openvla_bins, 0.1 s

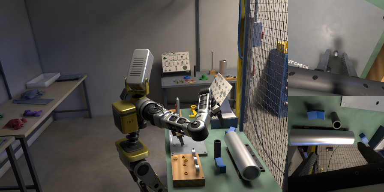R 446 143 1445, 44 77 46, -29 -37 88, 110. L 273 334 1710, 33 87 36, 12 34 -93, 32. Base. Camera 1775, -10 -93 -35

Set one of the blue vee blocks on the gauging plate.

135 131 140 127 138 137 255 125 113 130 127 125 127 73 128 128 128
